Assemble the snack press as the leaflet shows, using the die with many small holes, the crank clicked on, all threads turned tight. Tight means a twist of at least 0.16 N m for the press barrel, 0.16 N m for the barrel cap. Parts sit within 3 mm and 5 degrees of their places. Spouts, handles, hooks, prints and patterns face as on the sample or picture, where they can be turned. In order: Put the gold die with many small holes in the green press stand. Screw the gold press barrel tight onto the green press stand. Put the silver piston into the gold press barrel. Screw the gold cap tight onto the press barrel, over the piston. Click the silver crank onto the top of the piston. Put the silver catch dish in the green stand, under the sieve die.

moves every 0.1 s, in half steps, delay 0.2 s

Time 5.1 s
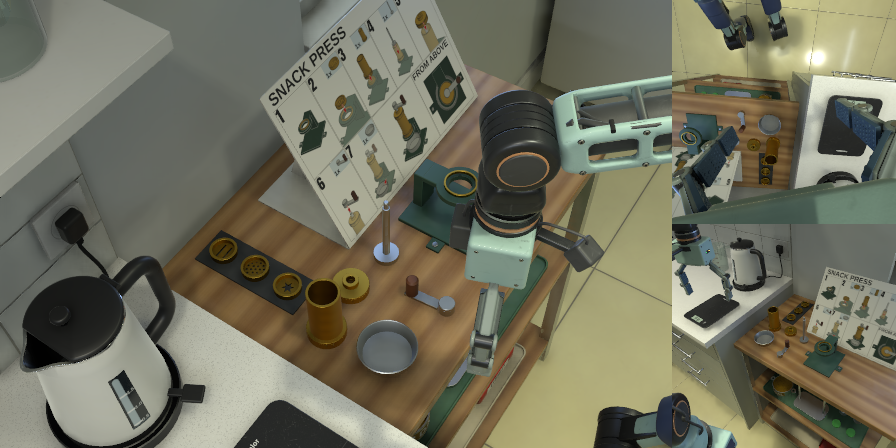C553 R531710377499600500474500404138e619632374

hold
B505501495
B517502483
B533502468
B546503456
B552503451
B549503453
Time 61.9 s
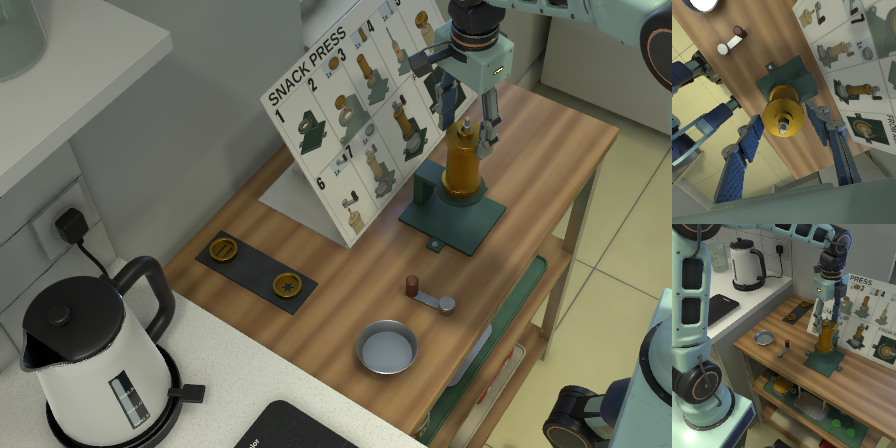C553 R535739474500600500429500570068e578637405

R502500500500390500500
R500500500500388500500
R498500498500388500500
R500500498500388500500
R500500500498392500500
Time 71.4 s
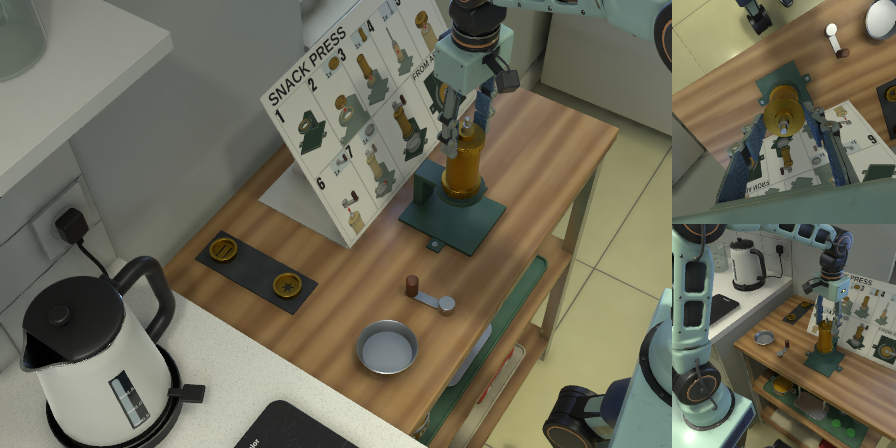C553 R535739474500600500419500441058e582637407

R500500500500610498500
R500500500500610498500
R500500500500608498500
R500500500500610498500
R500500500500610498500
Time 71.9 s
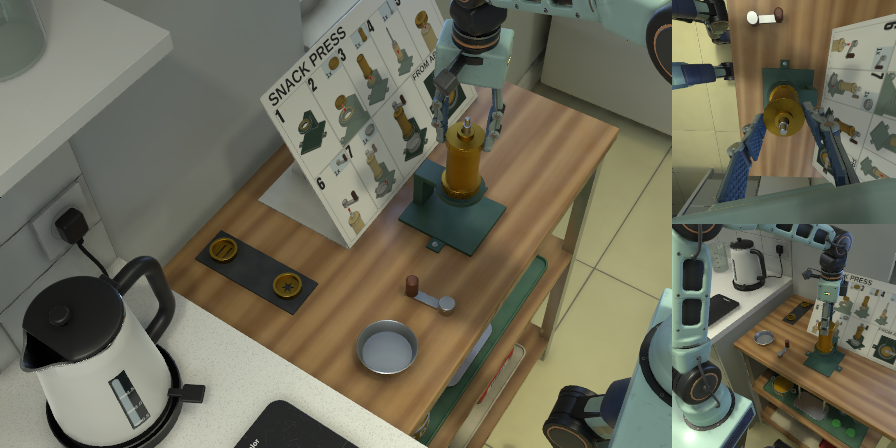C553 R535740474499600500408499540058e579637406

R500500500498610500500
R500500500498610500500
R498500500500612498500
R498500500498610498500
R500500500500598500500
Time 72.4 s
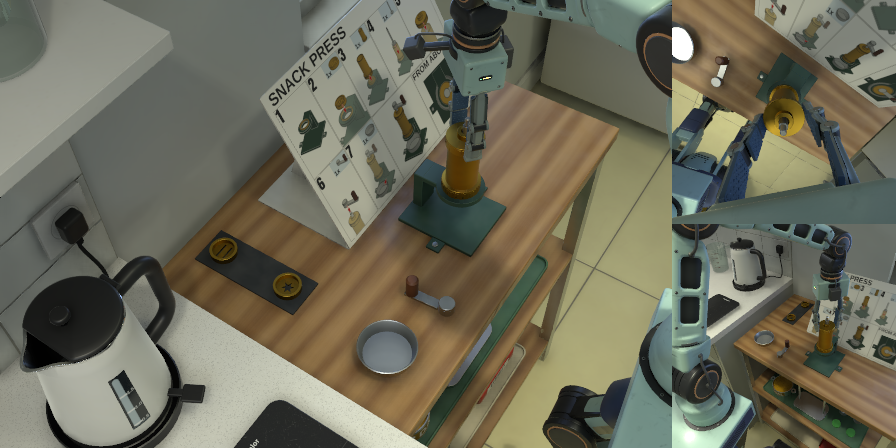C553 R535740474500600501498499600058e576637403

R502500498502580500500
R502500498500550500500
hold
hold
R498500500500510500500
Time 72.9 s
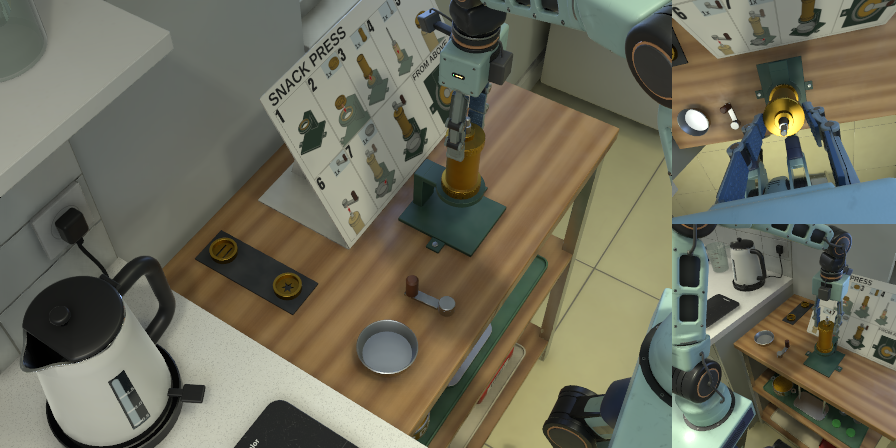C553 R535740474500600500552500585058e574638402

R498500500500516500500
R500500500500520500500
R500500500500522500500
hold
hold
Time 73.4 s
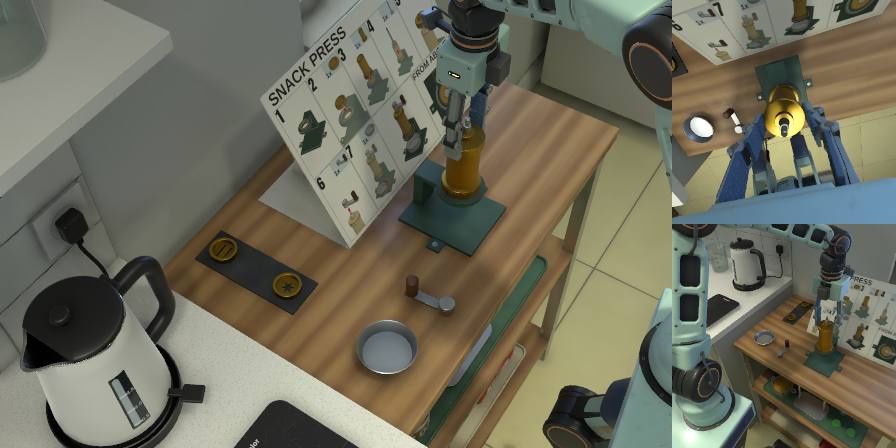C553 R535740474500600500560500580058e573638402

R500500500502508500516
hold
hold
hold
R500498500
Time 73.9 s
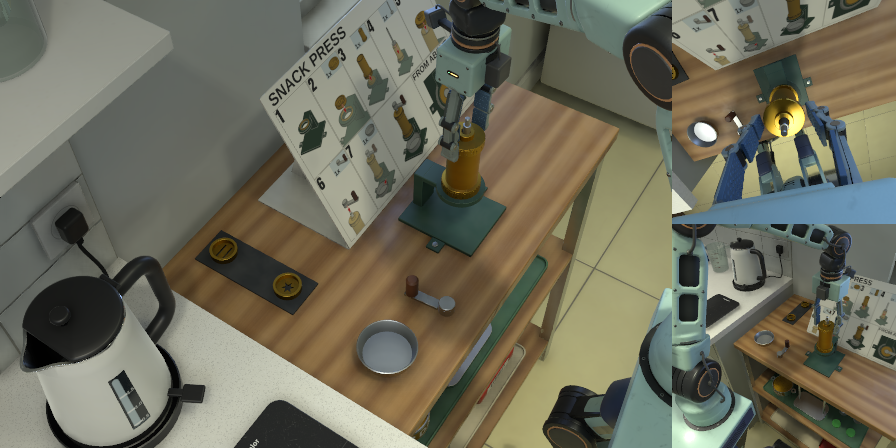C553 R535740474500600500564500577074e573638402

R500486498
R500472500
R500450500
R500436500
R504442493498496500500
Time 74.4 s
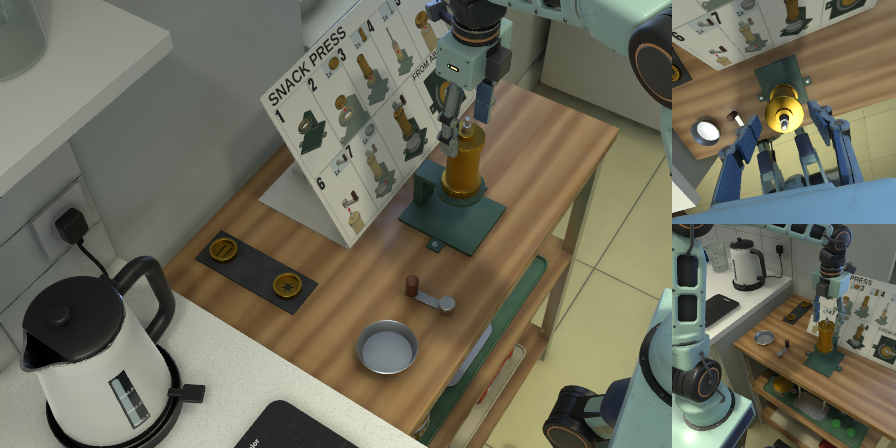C553 R535735474500600501564500577074e574637401

R510460484498492500466
R517482463500478500500
R522502439500462500500
R516520420500438500500
R502536410498418500500
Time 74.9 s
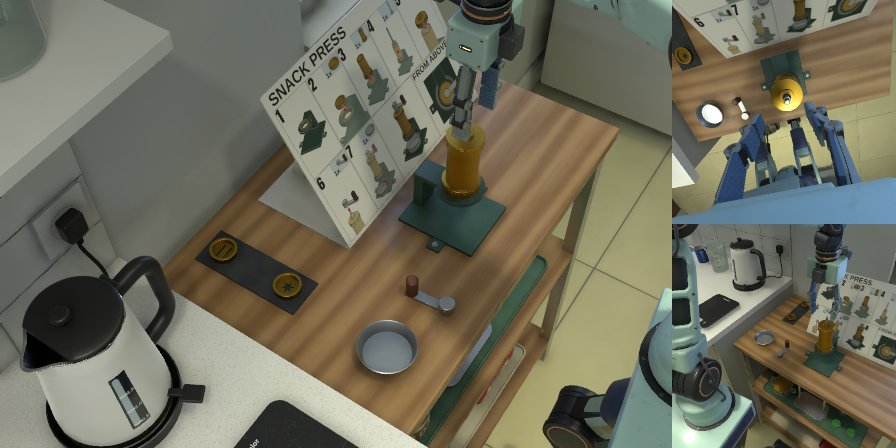C553 R538725468500600500554500584058e582634397

R486554415498412500500
R474572423498408500500
R472584432498410500500
R471592438500412500500
R470596442500410500500
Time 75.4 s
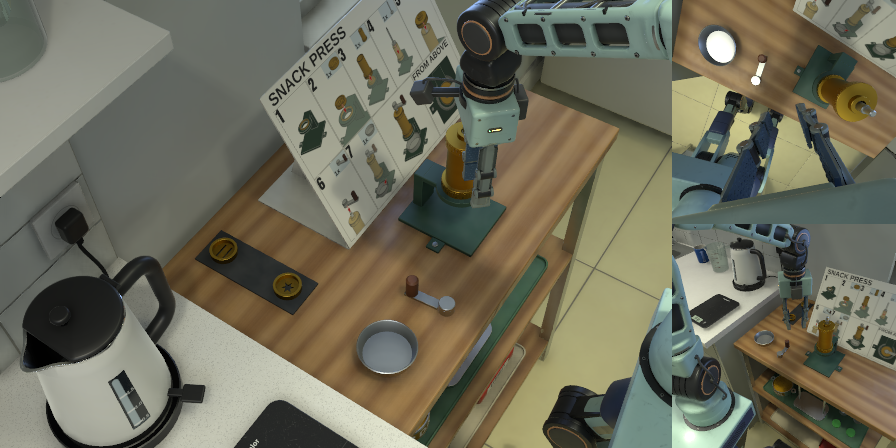C553 R536739446500600500479500598040e593632391

R471596446500414502500
R476590454498430502500
R480580463498450502500
R487560477500472502500
R496536491
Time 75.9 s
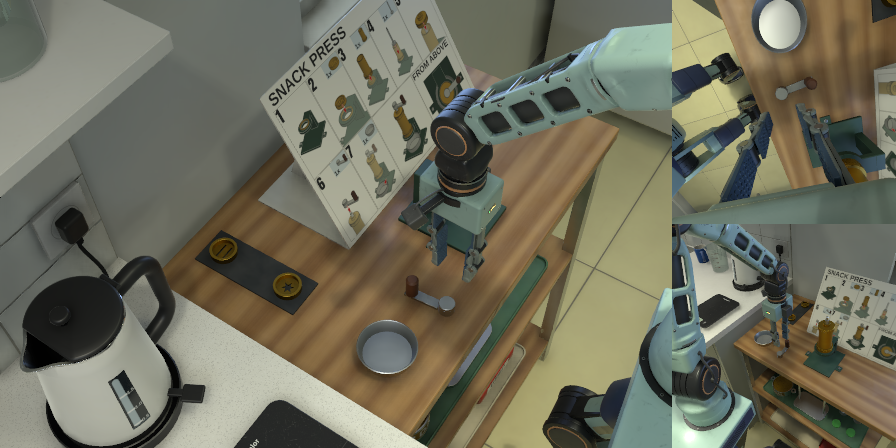C553 R528764431501600500418501557040e581634392

R498516498
R500504500500500500500
hold
hold
R500514500500502500500
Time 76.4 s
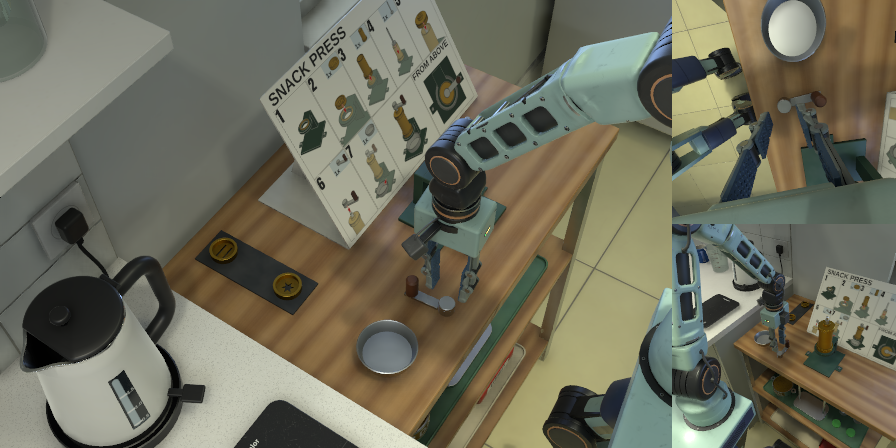C553 R527771429500600500414500550040e574636394

R498530498
R498544498500502500500
R500550500
R500542500
R500524500
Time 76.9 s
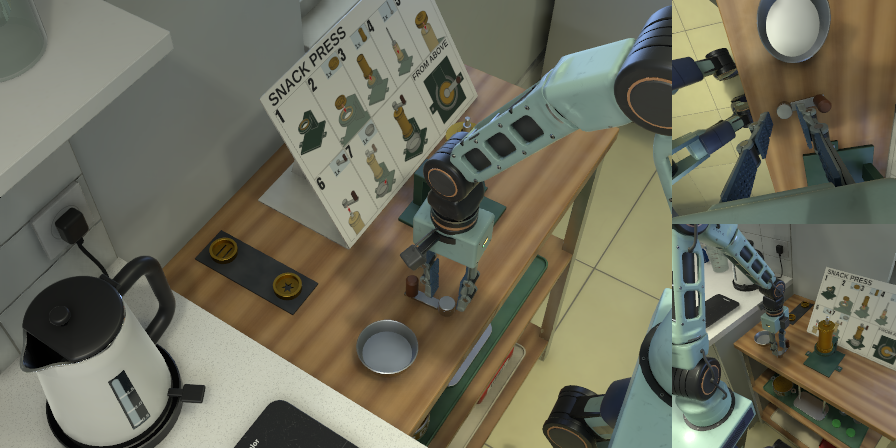C553 R527779429500600500414500551040e569638395

R500510500
hold
hold
R500498500500500500460
hold
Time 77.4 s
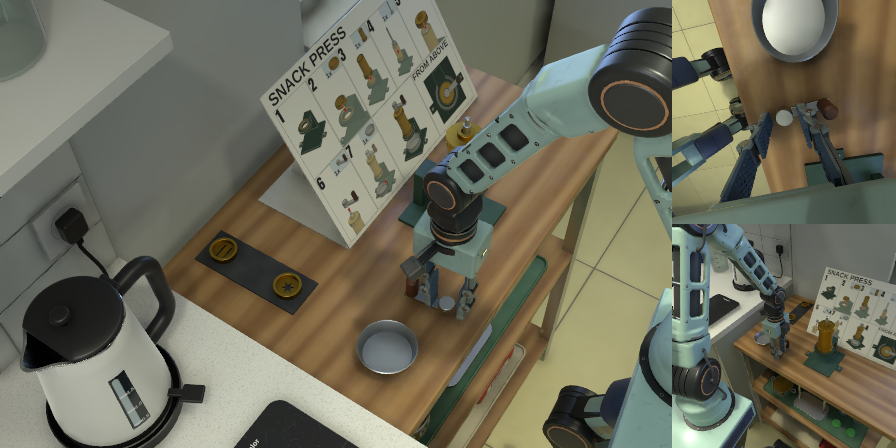C553 R527784429500600500414500552040e564641397

R500500500
hold
hold
hold
hold
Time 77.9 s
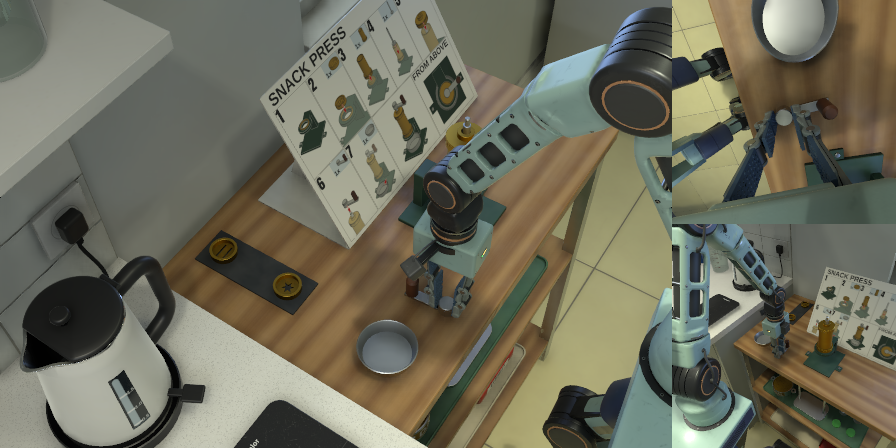C553 R527783429500600500414500552025e564641397

hold
R500488500
R500470502500504500500
R502444509500516502500
R509420516500532500500
